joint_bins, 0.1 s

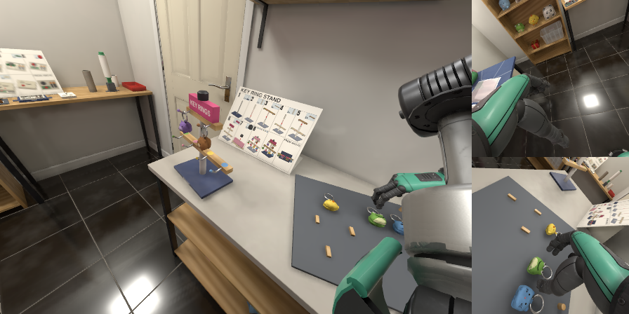R joints 145 41 93 83 -113 -100 -157, 187 -644 888, 0 0 -100, 77 63 0, 58, tips 15 10 124, 24 83 125, 7 84 125, -10 40 66, -21 40 59. L joints 96 141 -39 127 115 -84 35, 253 463 1117, 11 -17 -98, -82 -57 1, 96, tips 15 12 123, 21 -106 124, 4 -106 125, -13 -107 122, -28 -104 102. Torso joints 161. Base. Head -31 23. Camera 184 -48 1220, 68 -47 -56, -50 -86 12

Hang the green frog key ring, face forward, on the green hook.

126 129 132 131 130 132 128 154 128 128 128 128 128 128 128 128 128 128 128 128 128 128 128 128 128 128 128 128 128 128 255 128 128 128 128 128 128 128 128 128 128 128 128 128 128 128 128 128 128 128 128 128
